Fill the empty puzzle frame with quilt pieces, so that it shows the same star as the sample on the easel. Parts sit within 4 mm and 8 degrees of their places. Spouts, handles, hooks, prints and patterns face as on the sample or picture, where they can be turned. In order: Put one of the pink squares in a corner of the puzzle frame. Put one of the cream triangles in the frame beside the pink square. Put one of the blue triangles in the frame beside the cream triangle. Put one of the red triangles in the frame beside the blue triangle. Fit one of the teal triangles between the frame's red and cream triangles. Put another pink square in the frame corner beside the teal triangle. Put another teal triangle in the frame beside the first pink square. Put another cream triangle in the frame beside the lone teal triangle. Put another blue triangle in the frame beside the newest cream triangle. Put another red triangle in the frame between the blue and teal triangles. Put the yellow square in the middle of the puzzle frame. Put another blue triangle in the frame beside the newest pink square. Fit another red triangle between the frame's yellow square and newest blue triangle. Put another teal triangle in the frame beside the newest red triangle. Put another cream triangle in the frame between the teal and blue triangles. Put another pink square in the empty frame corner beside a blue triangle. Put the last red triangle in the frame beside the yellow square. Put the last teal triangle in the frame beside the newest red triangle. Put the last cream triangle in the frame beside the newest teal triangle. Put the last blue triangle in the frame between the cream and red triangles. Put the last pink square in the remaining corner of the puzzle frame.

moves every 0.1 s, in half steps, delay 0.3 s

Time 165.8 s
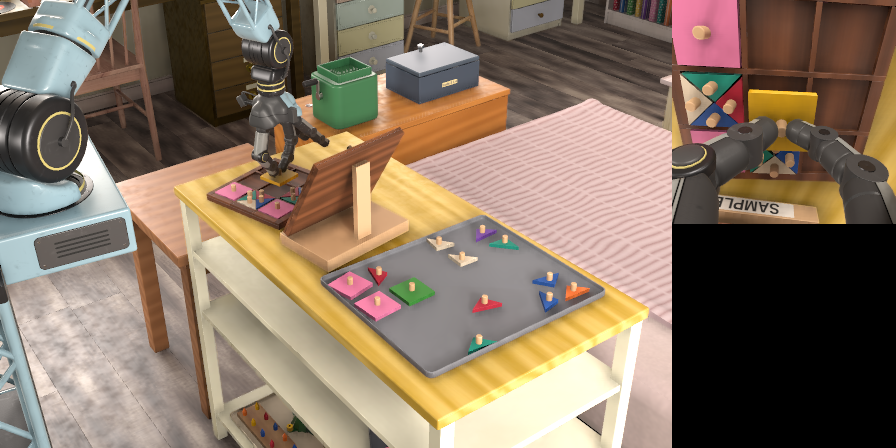C530 R456725700501600500564499577005t500483676i530626656m500511679r470626656e422559650

hold
hold
R500510500501500493500
R499516499501500484500
R494520500501498484500
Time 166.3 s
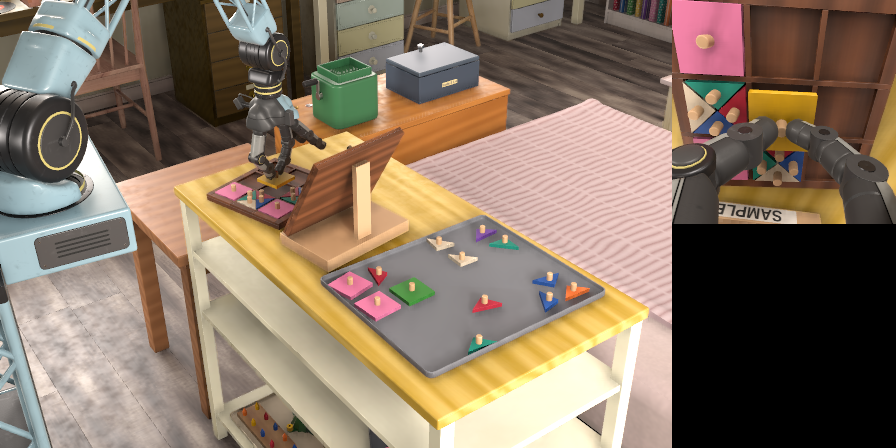C530 R455726700500600500564500577005t500483676i530626656m500511679r470626656e422560650

R496520501501498487500
R501520499
R503516500
R499512501
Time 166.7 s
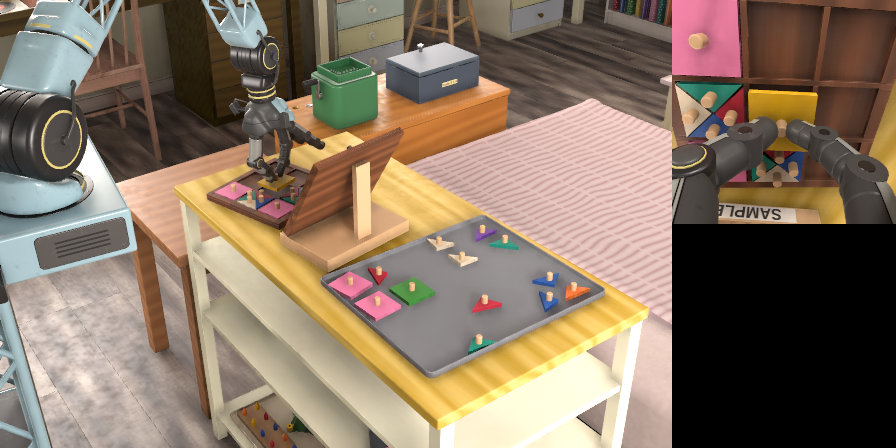C530 R454729700508600501563494577005t500483676i530626656m500511679r470626656e416560654

R496508501
R499508501500500506500
R504508501499500510500
R508510500497500514500
